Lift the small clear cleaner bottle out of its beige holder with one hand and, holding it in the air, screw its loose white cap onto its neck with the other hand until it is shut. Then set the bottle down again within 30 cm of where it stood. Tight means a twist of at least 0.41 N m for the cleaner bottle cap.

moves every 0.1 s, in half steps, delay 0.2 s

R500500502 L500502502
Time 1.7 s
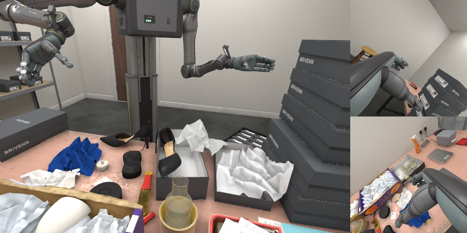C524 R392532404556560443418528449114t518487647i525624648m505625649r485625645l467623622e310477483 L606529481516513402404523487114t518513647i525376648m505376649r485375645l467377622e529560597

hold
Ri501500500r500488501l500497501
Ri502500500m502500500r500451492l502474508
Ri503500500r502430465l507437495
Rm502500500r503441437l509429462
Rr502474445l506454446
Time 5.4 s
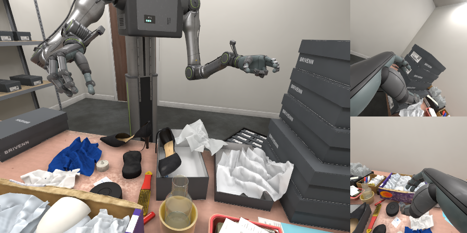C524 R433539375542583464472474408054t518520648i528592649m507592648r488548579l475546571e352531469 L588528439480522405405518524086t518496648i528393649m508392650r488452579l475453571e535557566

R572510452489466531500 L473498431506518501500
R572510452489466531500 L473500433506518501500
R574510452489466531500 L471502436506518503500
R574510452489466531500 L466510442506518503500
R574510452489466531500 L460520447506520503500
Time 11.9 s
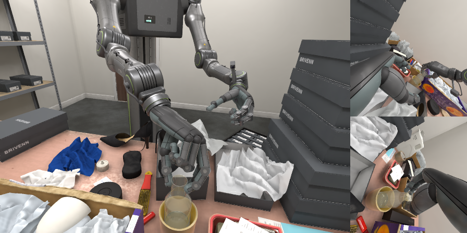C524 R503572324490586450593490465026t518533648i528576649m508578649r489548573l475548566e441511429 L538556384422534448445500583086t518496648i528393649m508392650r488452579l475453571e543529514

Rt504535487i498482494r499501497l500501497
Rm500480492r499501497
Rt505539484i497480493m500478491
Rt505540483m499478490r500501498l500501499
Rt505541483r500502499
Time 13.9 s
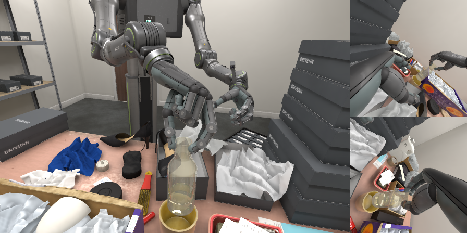C524 R504547327491586450593489465025t519533648i528576649m506577649r488551567l474550561e436513429 L538556384422534448445500583086t518496648i528393649m508392650r488452579l475453571e543529514

R547468600
R547482602
R547490602
R547496602t503541483i497479492m500478490
R549496602
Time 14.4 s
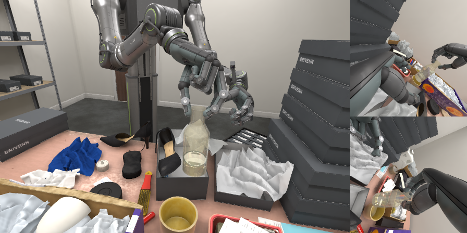C524 R513539347491586449593489465025t519533648i528576649m506577649r488551567l474550561e439522437 L538556384422534448445500583086t518496648i528393649m508392650r488452579l475453571e543529514

R549496602
R547496602
R546496598
R539498585
R531496564
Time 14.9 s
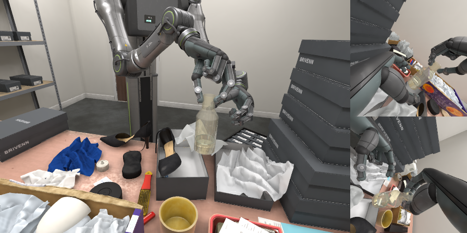C524 R523538367491586450593489465026t518533648i528576649m507577649r488551567l474550561e448531451 L538556384422534448445500583086t518496648i528393649m508392650r488452579l475453571e543529514

R517498542
hold
hold
hold
hold
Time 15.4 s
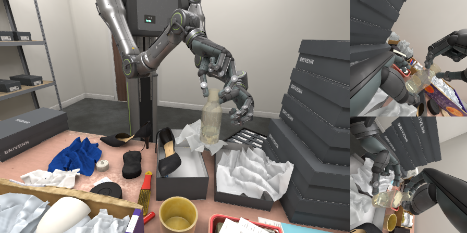C524 R528537378491586450593489465026t518533648i528576649m507577649r488551567l474550561e455534461 L538556384422534448445500583086t518496648i528393649m508392650r488452579l475453571e543529514

hold
L494500499i500501500m500502500
R500500502 L489500495i500499500m500500499
L477498487t500491500i500504500m500505499r500500499l500500499
L468498482t500500499i500501500m500501500r501500500l500501500
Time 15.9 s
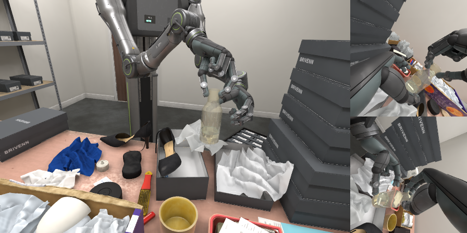C524 R528537378491586450593490465026t518533648i528576649m507577649r488551567l474550561e455534461 L538556384422534448445500583085t518496648i528393649m508393650r488452579l475453571e542529514

L460496478498502500500t500499500i500502500m500501501r501500500l500500501
L456498477r500500501l500500501
L456498475498500498500r499500500
L460498478
L468500482
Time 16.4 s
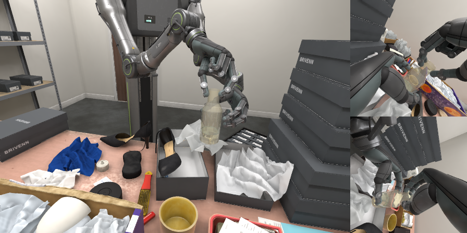C524 R528537378491586450593490465026t518533648i528576649m507577649r488551567l474550561e455534461 L531556379421534449446500584081t518494648i528395649m507395650r489452579l474454571e540525510

L477500489
L487498494
hold
hold
Li500501500m500502500
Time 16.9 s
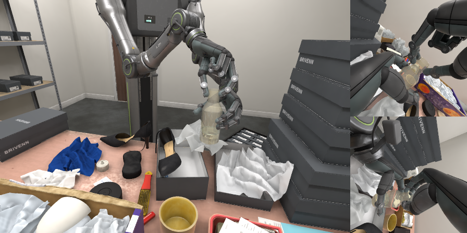C524 R528537378491586450593490465026t518533648i528576649m507577649r488551567l474550561e455534461 L525556375422534448445501584081t518493648i528395649m507395650r488452579l474454571e537522506

Lt500497500i500504500m500505500
hold
Lt500497500i500504500m500505500
Lt500497500i500504500m500506500
Lt500497500i500504500
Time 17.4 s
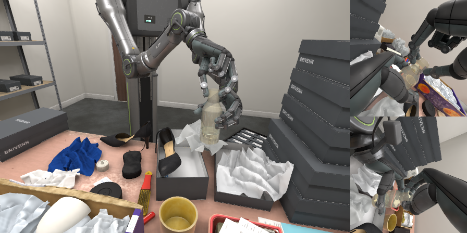C524 R528537378491586450593490465026t518533648i528576649m507577649r488551567l474550561e455534461 L525556375422534448445501584074t518491648i528399649m507399650r488452579l474454571e537522506

Lt500497500i500505500m500506500
Lt500497500i500505500m500506500
Lt500497500i500505500m500506500
Rt502541483 Lt500496500i500505500m500501499
Lt500496500i500505500m500499499
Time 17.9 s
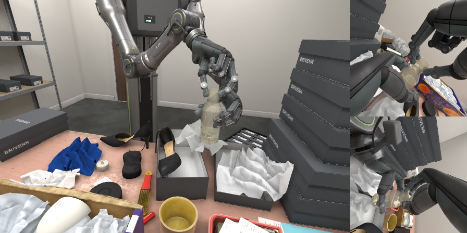C524 R528537378490586450593490465026t518533648i528576649m507577649r488551567l474550561e455534461 L526556375422534448445501584063t518487648i528406649m507407650r488452579l474454571e537522506

Lt500496500i500505500
Lt500495500i500506500
Lt500495500i500501500
Lt500495500
Lt500495500
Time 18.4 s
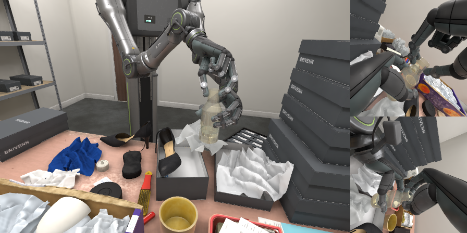C524 R528537378490586450593490465026t517533648i528575649m507578649r488551567l474550561e455534461 L526556375422534448445501584053t518481648i528412650m507407649r488452579l474454571e537522506

Lt500499500i500502500
Lt501485497i499510498m500508498r500500498l501500498
Lt502469492i499518496m500516496r500500496l501500497
Lt504458486i498523494m499521494
Lr500500496l501499497
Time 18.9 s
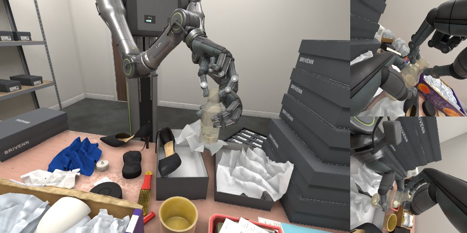C524 R528537378491586450593490465025t517533648i528575649m507578649r488551567l474550561e455534461 L525556375422534448445501584048t518476648i528413649m507408649r488452577l475454570e537522506

Lt503459486i497522494m499521494r500500497l501499497
Lr500500497l501499497
Lr500499497l500500497
Rt505541483m499477489
Lr500499497l500499497
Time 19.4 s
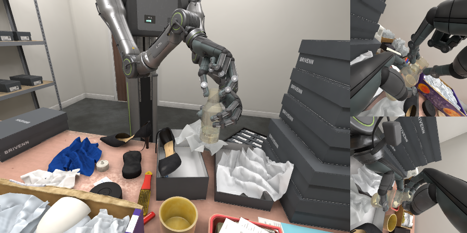C524 R528537378491586450593490465025t517533648i528575649m507578649r488551567l474550561e455534461 L525556375422534448445501584045t518474648i528415649m507409648r488452572l475452565e537522506

Rt503532489i497484495m499482493
Rt500511497i499495498m500494498 Lr500499497l500499498
Rt499500500i500501500m500501500
Rt499500500 Lr500499498l500499498
Rt499500500
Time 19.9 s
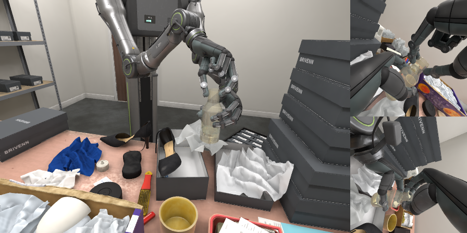C524 R528537378491586450593490465027t518532648i528576649m507578650r488551567l474550561e455534461 L525556375422534448445501584045t518474648i528414649m507409648r488451568l474451562e537522506

Rt500500499i500501500m500500499 Lt504460486r499498499
Rt500498500i500502500m500502500
Rt500494499i500506499m500506499r500498503l500498502
Rt500493500i499510499m500510499r500497504l500499504
Ri499510500m500507500r500498507l501497505
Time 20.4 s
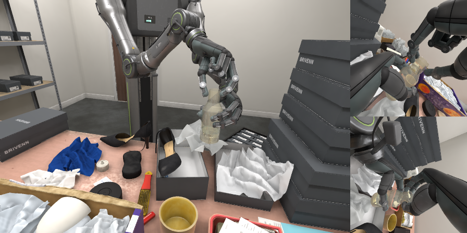C524 R528537378491586450593490465033t517530648i529580649m508581649r488551567l474549561e455534461 L525556375422534448445501584044t518474648i528415649m507409648r488449566l474450560e537522506

Rt501499500i500504500m500501500l501499506
Ri500499500r500500503
Rt500498500i500501500m500501500r500500502l500501503
R500492504t500494500i500504500m500505500r500500502l500500502
R500484504r500500502
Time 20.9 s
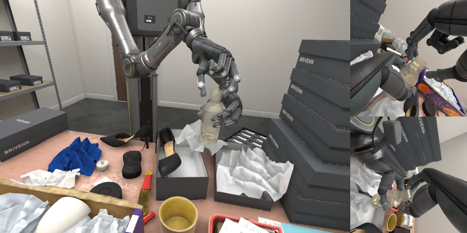C524 R528537378491586450593490465045t518524648i528588649m508587649r488548574l474547568e455534461 L526556375422534448445501584044t518474648i528415649m507409649r488449566l474450560e537522506

R500466504r500500502l501500501
R494454501500498500500r500500502l501500501
R476450501504492500500
R454456501508484503500
R425472502513474506500
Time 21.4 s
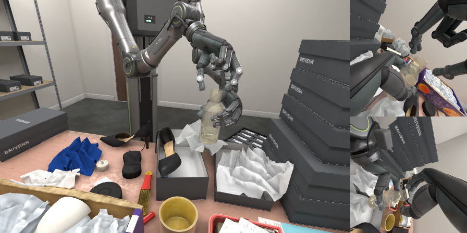C524 R528532378491586450593490465056t518519648i528592649m508593649r488548578l475547570e456533459 L526556375422534448445501584044t518474648i528415649m507409649r488449566l474450560e537522506

R405488502515466508500
R391514502519462508500 L498500504498500500500
R389534502519462508500 L498500504496500498500
R389558504519464506500 L500500504494500495500
R391572502519464506500 L500498504493500493500
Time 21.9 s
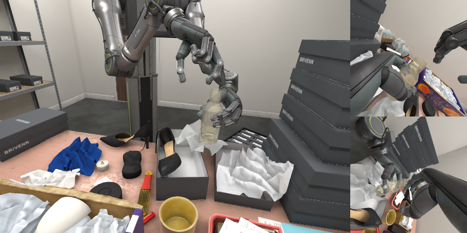C524 R511528378497590456599496485056t518519648i528592649m508593649r488548578l475547571e440531447 L525556375422534448445501584044t518474648i528415649m507409649r488449566l474450560e537522506

R393582502519464506500 L500498504493500493500
R393584502519464506500 L500500504493500493500
R395586503517466506500 L500500504491500493500
R395586503517466506500 L500500504491500493500
R395586503517466508500 L500500504491500491500
